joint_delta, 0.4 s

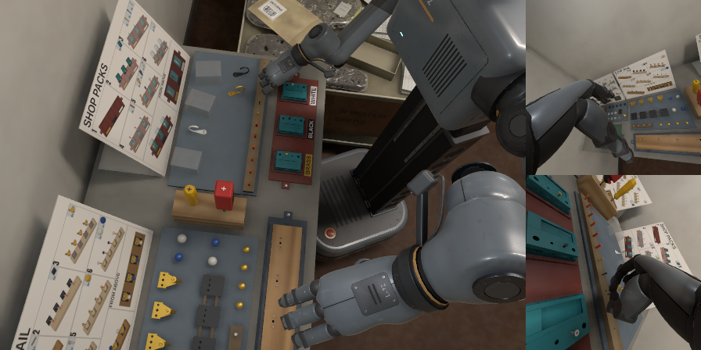R joints -45 30 -22 113 -44 -20 40, 320 -281 41, 26 -28 -92, 93 32 17, 0, tips 17 37 107, 24 51 108, 6 44 67, -13 41 60. L joints 21 87 13 124 84 -91 39, 501 347 557, 0 0 -100, -100 0 0, 96, tips 17 13 122, 29 -106 123, 6 -107 125, -18 -107 121. Torso joints 813. Base. Camera 628 347 1097, -17 -32 -93, -94 34 6

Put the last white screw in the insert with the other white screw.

R328342609490373813419500t501504498i500495498m500501498r500501498 L505502492498500502501500 B500500500
